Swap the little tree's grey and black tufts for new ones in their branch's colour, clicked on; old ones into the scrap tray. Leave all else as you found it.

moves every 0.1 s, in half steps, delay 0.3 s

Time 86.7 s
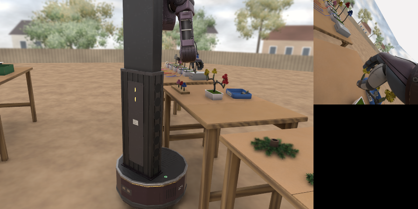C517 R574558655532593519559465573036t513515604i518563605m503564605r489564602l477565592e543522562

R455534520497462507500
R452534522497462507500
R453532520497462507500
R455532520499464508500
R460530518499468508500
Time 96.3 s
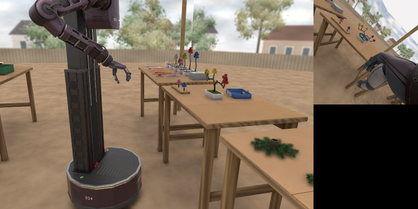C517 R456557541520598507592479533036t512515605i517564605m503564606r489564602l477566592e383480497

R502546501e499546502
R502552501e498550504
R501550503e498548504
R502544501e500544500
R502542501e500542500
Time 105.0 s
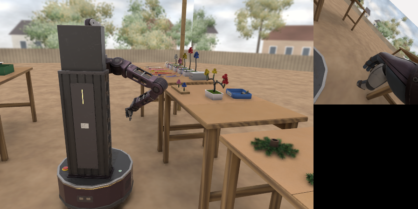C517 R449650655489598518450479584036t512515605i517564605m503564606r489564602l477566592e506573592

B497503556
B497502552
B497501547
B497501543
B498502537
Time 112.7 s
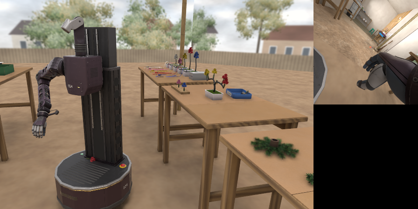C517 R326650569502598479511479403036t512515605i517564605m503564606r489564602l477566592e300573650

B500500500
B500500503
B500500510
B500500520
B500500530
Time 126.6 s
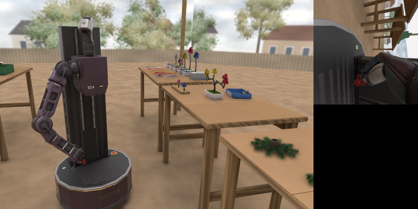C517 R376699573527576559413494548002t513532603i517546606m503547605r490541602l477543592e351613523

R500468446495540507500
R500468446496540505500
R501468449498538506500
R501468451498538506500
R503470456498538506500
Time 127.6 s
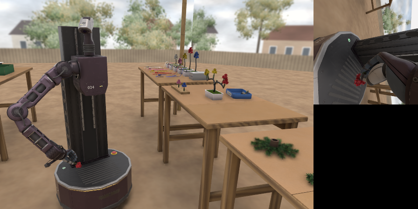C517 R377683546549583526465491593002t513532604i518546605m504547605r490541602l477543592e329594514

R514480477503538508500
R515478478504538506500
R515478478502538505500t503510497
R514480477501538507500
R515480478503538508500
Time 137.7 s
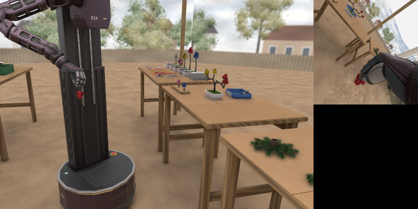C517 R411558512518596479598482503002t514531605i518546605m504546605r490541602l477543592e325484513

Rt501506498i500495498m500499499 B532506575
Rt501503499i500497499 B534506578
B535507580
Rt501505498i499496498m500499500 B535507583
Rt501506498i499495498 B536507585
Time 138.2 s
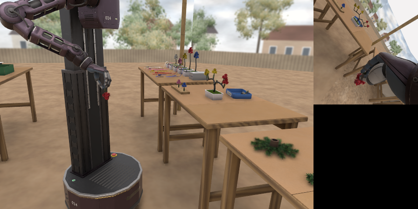C517 R443558508523596484595482527002t513531604i518545605m503547605r490541602l477543592e360484488

Rt501507498i499494498r500499500 B537507586
Rt501507498i500494498 B538507588
Rm500498499 B538507588
B538508589
B537508587
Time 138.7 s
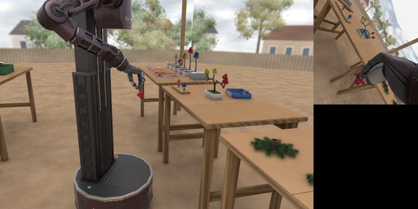C517 R482558514526596492582482555003t513531604i517546605m503547605r490541602l477543592e409484470

B536507586
B536507584
B536507583
B534507579
B533506576
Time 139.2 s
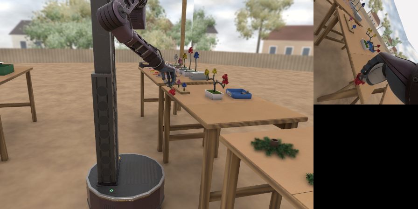C517 R520558533527596500560482578002t513531604i518545605m503546605r490540602l477543592e463484468

B531506573
B530505570
B528505566
B526504560
B524504555
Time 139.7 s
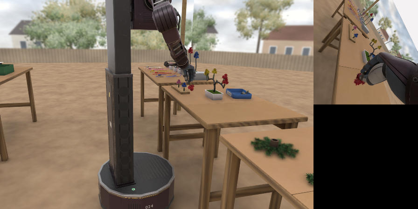C517 R547558560526596508536482592002t513531604i518545605m503546605r490540602l477543592e511484481

B522504550
B519503543
B516502538
B513502532
B511502525
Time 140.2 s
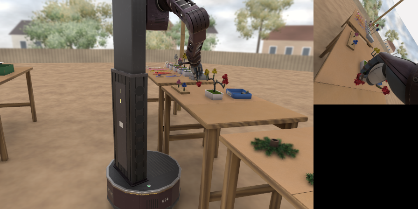C517 R561558584524596514515482597002t513531604i518545605m503546605r490540602l477543592e543484500

B508501518
B505500512
hold
hold
hold
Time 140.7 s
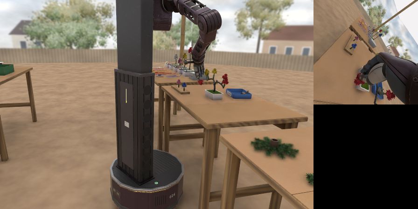C517 R566558597522596516505482598002t513531604i518545605m503546605r490540602l477543592e558484512

hold
hold
hold
R499506502497506497500
R500512500494512493500
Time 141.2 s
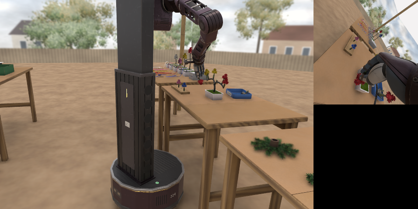C517 R566558598522596517504482598002t513531604i518545605m503546605r490540602l477543592e559484513

R500520500491520490500
R502528501488528487500
R502532501485532483500
R502532501484532481500
R500534500483532482500
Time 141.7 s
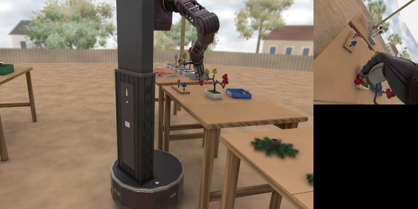C517 R567561598527596511511485598002t513531604i518545605m503546605r490540602l477543592e554488513

R502534501485532483500
R502534501485532483500t500507498i499494498m501499500
R502534501486534481500t500508498
R502534501484534481500t500507498
R504534500484534481500t501506498e437544559
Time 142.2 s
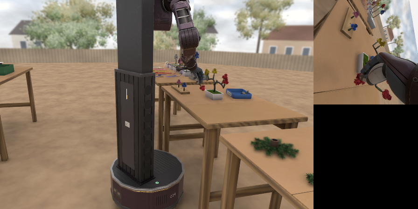C517 R568569597541591489537495593002t513531604i518545605m503546605r490540602l477543592e534504519

R504536500485532483500t501505498i500495498m500499499
R506536500485532483500t501504499i500496499
R504536500485532483500t501503499i500497499
R504534502485532483500t502507498i499496498m500498499e480534565
R504532502487528484500i499495498e501530556
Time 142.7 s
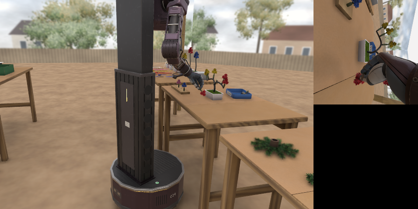C517 R569578595547580464562498578002t512531604i518545605m504547606r490540602l477543592e517516533

R504528502488524487500t502509497m500497499e506524548
R504528502492516493500t502510497i499493498
R501530503497508497500t502510497i499493497
R499530502t502509497
R497528501500502500500t501506498i500495498m500498499
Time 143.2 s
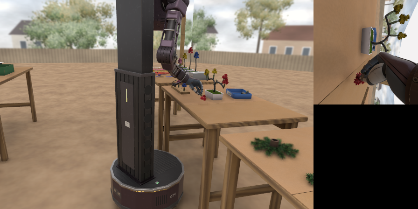C517 R570586594546568443580497560002t512531604i518545605m503547605r490540602l477543592e513524548

R499518502t500502500i500499500m500499500
Rt500499500i500501500m500501500r500501500l500501500
Rt500497500i500503500m500504500r500504500l500504500
Rt500495500i500505500m500506500r500506500l500505500
Rt500484500i500518499m500515500r500518501l500519500
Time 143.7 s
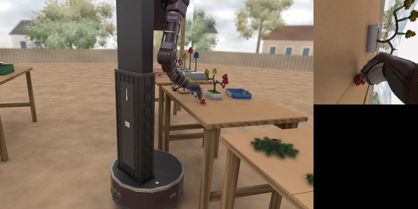C517 R570593594544567440582496556002t513532604i518546606m503547605r490540602l477543592e514526553

Rt500487500i500515500r500515500
Ri500510500m500508500l500512500
Ri500502500r500508500l501506499
hold
Rl500502500
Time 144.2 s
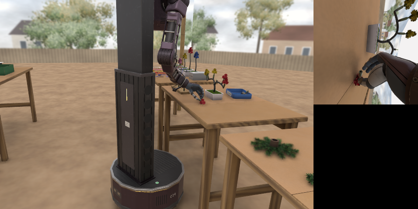C517 R570593594544567440582496556029t512519604i518561605m503560605r489555602l476559592e514526553

Rr500501500
hold
hold
R498480504i500501500m500501500r500501500l500501500
R498462506t500499500
R499458502506496507500
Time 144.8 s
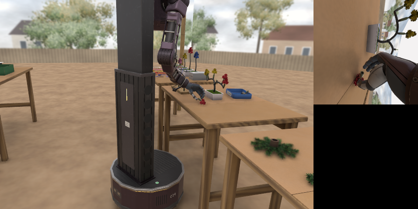C517 R570593594544567440582497557034t512516604i518563605m503562605r489563602l477565592e514526553

R502468494516494513500
R506482490525492519500
R507492488528492522500
R507496488528492522500
R507496488528492522500
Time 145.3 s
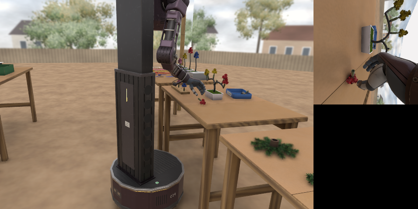C517 R570585594541574446581497559036t512515604i518563605m503563605r489564602l477566592e512523548

R507498488530490523500
R508498486530490523500
R510498487530490523500
R510498487530492523500
R510500487529492525500
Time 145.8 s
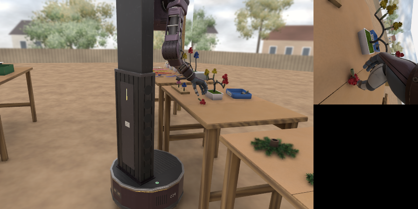C517 R571585591528591471577497564036t512515604i518564605m503563605r489564602l477566592e519516533

R508500486529490525500
R510500487528490522500
R510500487528492522500
R510500487529492525500
R510500487529490525500
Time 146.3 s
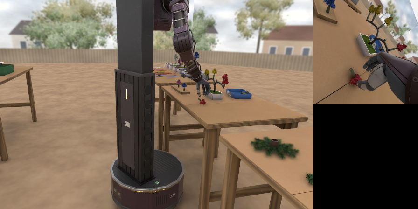C517 R573585587510600498572494569036t512515604i518564605m503563605r489564602l477566592e531506521

R509500489530490523500
R509500489530492523500
R507500488526492521500
R506502490522492520500
R505500493518494514500
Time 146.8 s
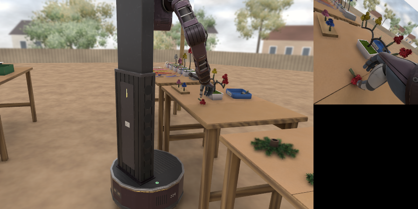C517 R575585585489596524568489573036t512515604i518564605m503563605r489564602l477566592e543498516

R503500497513496510500
hold
R500500500
hold
hold
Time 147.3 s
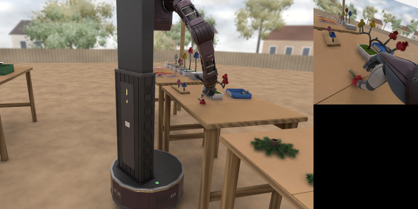C517 R576585583475589539566485574036t512515604i518564605m503563605r489564602l477566592e551496517

hold
R498516506503494497500
R498530510504490495500t500501500i500499500m500499500r500498500l500498500
R497532512504492495500t501506500i500497500m500498500
R495526511502494496500t500504500i500496500m500496500r500496500l500497500
R494524510t500504500i500498500m500498500
R494520510t500499500
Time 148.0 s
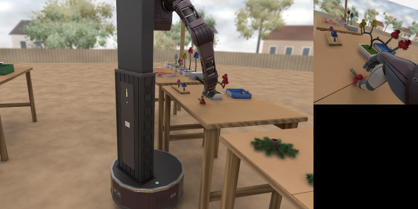C517 R576588583475588540563483576036t512515604i518563605m503563605r489564602l477565592e551499519

Rt500500501i500499500m500499500
R498504504t500499500
hold
Rt500506500i500495500m500495500r500495500l500489500
Rt500510500i500495500m500495500
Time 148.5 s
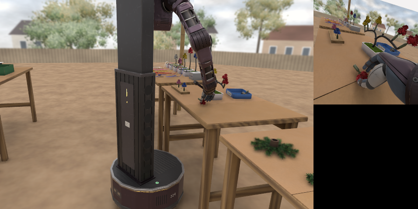C517 R574593585476588540560481577029t513519604i518560605m503560605r489560602l477562592e550504523

Rt500505500i500495500m500495500r500495500l501494500
Rt500505500i500495500m500497500r500495500l501498500
Rt500502499i500499499m500498499r500494500l500498500
Rt500507498i500497499m500498499
R499500502t501509497i500496498m500497498
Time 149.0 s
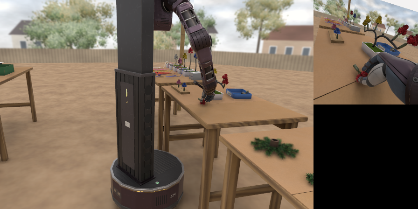C517 R575593585476588540560481577018t513525605i518554606m503556606r489554602l477553592e551504523

Rt501509497i500495499
Rt501509498i500494499m501496499
Rt500505499i500496499m501498500
hold
hold
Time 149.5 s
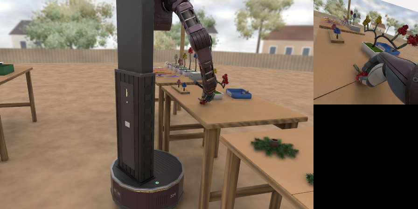C517 R575593585476588540560481577015t513527604i518554605m503555605r489549602l477551592e551504523

R499482502t501508497i499495498
R499462502t501509497m500497499
R502454505499498493500i499494498l500499500
R504460510495494485500
R507468516493488475500
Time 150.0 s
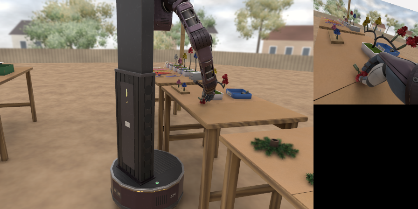C517 R575591585476588540560481577015t513527604i518554605m504554605r489549602l477551592e551503522

R507474520491486468500
R509476521490484466500
R509478521490484466500
R509478521490484466500
R509478521490486466500
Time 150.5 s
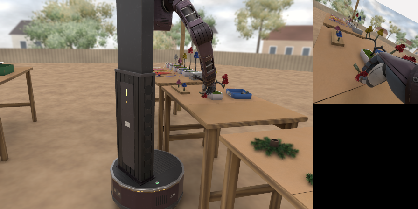C517 R577582588490594533550476583014t513527604i517554605m504554605r489549602l477550592e550497517

R511478522488484465500
R509478521488484465500
R509478521490484466500
R510478519490486466500
R509480521490484466500
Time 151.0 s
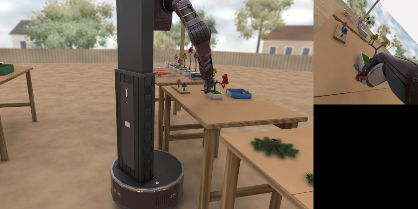C517 R580577593515596524529473592014t513527604i517554605m504554605r489549602l477550592e548497516

R509480521490484466500
R509480521490484466500
R510480519490484466500e507500503
R508480518488484465500e509500504
R510480519488486465500
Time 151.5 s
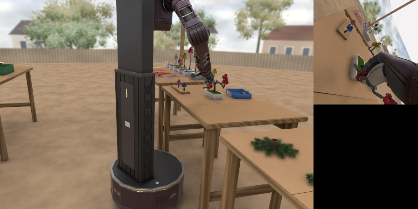C517 R583571597541589519508476597014t513527604i517554605m504554605r489549602l477550592e546498516

R509480521490486466500
R509480521489484468500
R510482519489484468500
R512482518488484465500
R510480519488484465500
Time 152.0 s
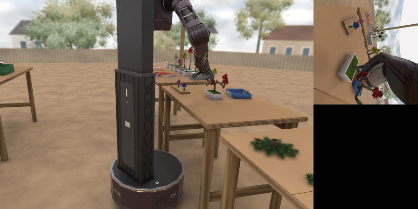C517 R587566601564575518489487598014t513527604i517554605m504554605r489549602l477550592e547499517

R510480519490484466500
R511482520490484466500
R510482519490484466500
R510482517490484466500
R512482518490486466500
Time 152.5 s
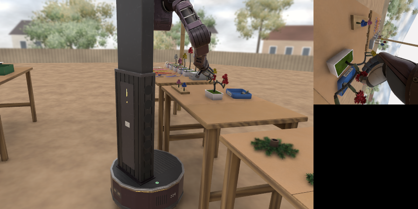C517 R590560606581555521473503596014t513527604i517554605m504554605r489549602l477550592e549500519

R512482518488486465500
R512482518488484465500
R512482518489484468500
R512482518489486468500
R510486517491486470500
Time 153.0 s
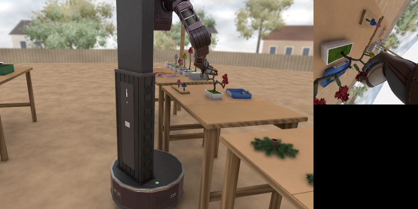C517 R594555610591530529464523591014t513527604i517554605m504554605r489549602l477550592e550502521

R509494515493488475500
R511510511497494486500
R510522506498498495500e493516512
R505518504
hold
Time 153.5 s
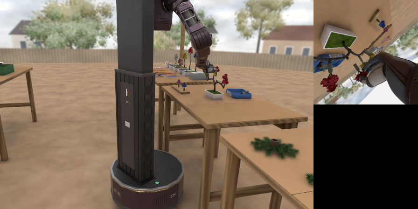C517 R597551614592510538461539583014t513527604i517554605m504554605r489549602l477550592e552503522

hold
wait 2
R498500504501500498500
R498504504500500489500
R497508503501500481500
R497508503500500483500
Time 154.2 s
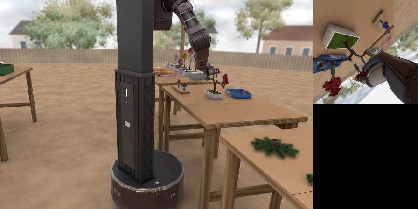C517 R598554614592510538461540583014t513527604i517554605m504554605r489549602l477550592e551505524

R498506504
R501506503
R501508503
R499510502
R499510502
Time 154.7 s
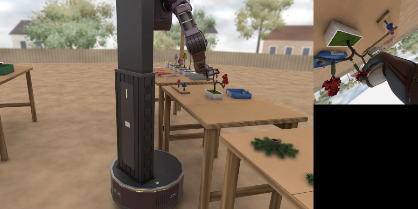C517 R598555615592500538466544583014t513527604i517554605m504554605r489549602l477550592e547508526

R501510503
R501508503
hold
hold
hold
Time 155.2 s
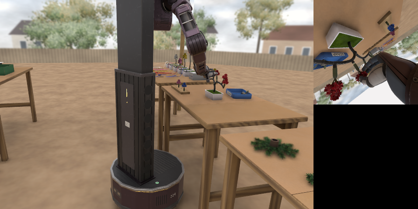C517 R598558615592500538466543583014t513527604i517554605m504554605r489549602l477550592e547509527

Rt500504499i500497499m500499499
Rt500501500i501500500m500500501
Rt500498500i500502500m500502500r500502500l500502500
Rt500496500i500504500m500505500r500505500l500505500
Rt500490500i499509500m500509499r500511500l500513500
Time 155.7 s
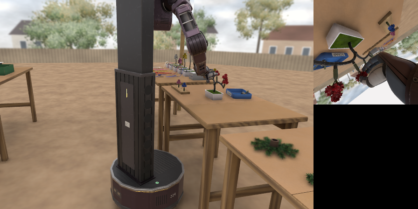C517 R598558615592500538466543583015t513527604i517553605m504554605r489549602l477550592e548509527

Rt500490500m500507500r500510500
Rt500493500i500505500r500510500l500510500
hold
Rm500501500
hold
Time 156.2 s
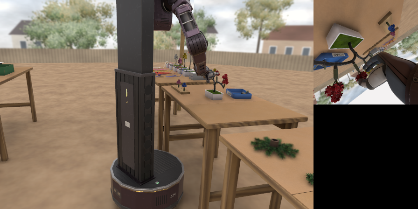C517 R598558615592500538466543583031t513518604i517562605m503562605r489558602l476561592e548509527

R492498499
R477496493
R468494489501502503500
R470492490503504510500
R481490494503506519500
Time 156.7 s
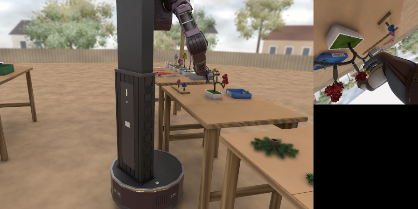C517 R597558614592500538466543583036t512515604i517563605m503564605r489564602l476566592e547509527

R496488500503508525500
R502486505505512530500
R506486507508512533500
R506486507507512535500
R506486507507512535500
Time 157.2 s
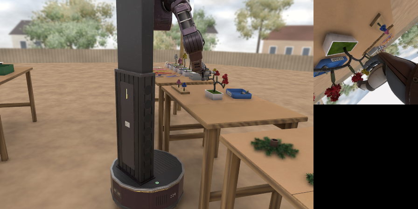C517 R592556612593512534464536586036t512515604i517563605m503564605r489564602l476566592e543507523

R507486505505514536500
R507486505505514536500
R507488505506512537500
R507488505507512535500
R507486505507514535500
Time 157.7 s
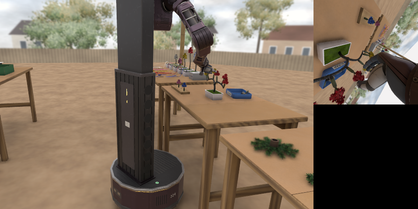C517 R594553613589539524466519592036t512515604i517563605m503564605r489564602l476566592e553502522

R507488505505514535500
R507486505505512535500
R509486506507512535500
R509486506507512535500
R509488504507514535500
